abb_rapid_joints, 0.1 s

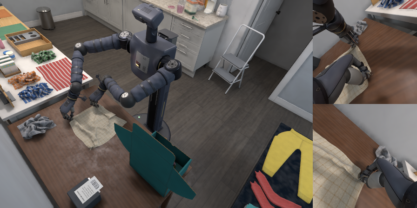R joints 74 38 -100 89 43 -46 66, 615 -149 24, 0 5 -100, 99 14 0, 0, tips 14 44 124, 21 53 126, 6 51 125, -12 47 122, -28 49 110. L joints 70 -7 -106 93 32 -87 109, 417 -160 25, 0 -5 -100, -100 3 0, 0, tips 16 -41 124, 22 -53 126, 8 -51 125, -13 -47 122, -27 -49 109. Torso joints 705. Base. Camera 868 768 1057, -55 -44 -71, -70 71 11
T_ROB_R: MoveAbsJ [73.9,38.3,-99.9,89.3,42.6,-46.4,66.3], vmax, fine, tool0;
T_ROB_R: g_MoveTo 0.0;
T_ROB_R: Set_thumb [14.5,43.6,123.6];
T_ROB_R: Set_index [21.4,52.5,125.9];
T_ROB_R: Set_middle [5.9,51.3,125.1];
T_ROB_R: Set_ring [-12.1,47.3,121.8];
T_ROB_R: Set_little [-27.6,48.7,109.5];
T_ROB_L: MoveAbsJ [69.5,-7.2,-105.7,92.7,32.0,-86.7,108.8], vmax, fine, tool0;
T_ROB_L: g_MoveTo 0.0;
T_ROB_L: Set_thumb [16.3,-41.0,124.1];
T_ROB_L: Set_index [22.0,-52.5,126.1];
T_ROB_L: Set_middle [7.8,-51.0,125.3];
T_ROB_L: Set_ring [-12.8,-47.0,121.7];
T_ROB_L: Set_little [-27.5,-48.6,108.9];
Set_torso [704.5];
Set_base [0.0,0.0,0.0];

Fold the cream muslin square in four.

T_ROB_R: MoveAbsJ [73.6,38.0,-99.9,89.0,42.1,-46.3,66.6], vmax, fine, tool0;
T_ROB_R: Set_thumb [21.3,82.8,98.9];
T_ROB_R: Set_index [19.0,27.7,112.7];
T_ROB_R: Set_middle [5.1,39.3,118.5];
T_ROB_R: Set_ring [-12.1,47.2,121.8];
T_ROB_R: Set_little [-28.0,49.5,109.5];
T_ROB_L: MoveAbsJ [69.2,-7.2,-105.9,92.4,31.7,-86.4,108.9], vmax, fine, tool0;
T_ROB_L: Set_thumb [21.6,-80.9,99.8];
T_ROB_L: Set_index [18.1,-28.0,113.5];
T_ROB_L: Set_middle [5.1,-39.1,119.2];
T_ROB_L: Set_ring [-12.7,-46.8,121.6];
T_ROB_L: Set_little [-27.1,-49.3,108.7];
